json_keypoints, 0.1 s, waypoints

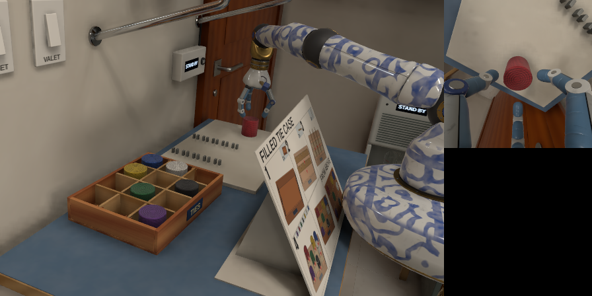R 588 -400 917, 4 -4 -100, 100 9 3, 68, tips 0 -42 146, 37 21 146, -37 21 147. Base. Camera 213 905 1337, 31 -87 -39, -92 -37 10
{"arm": {"points": [583.3, -394.8, 1036.9, 543.6, -403.3, 915.6, 631.4, -395.8, 918.4], "thumb": [0.0, -42.1, 146.4], "index": [36.5, 20.7, 146.4], "middle": [-36.5, 20.9, 146.7]}, "base": [0.0, 0.0, 0.000]}

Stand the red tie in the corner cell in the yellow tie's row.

{"arm": {"points": [583.4, -394.8, 1019.4, 543.4, -403.2, 898.1, 631.8, -395.7, 900.9], "thumb": [0.0, -42.4, 146.4], "index": [36.8, 21.0, 146.4], "middle": [-36.8, 21.2, 146.8]}, "base": [-0.1, -0.2, 0.000]}
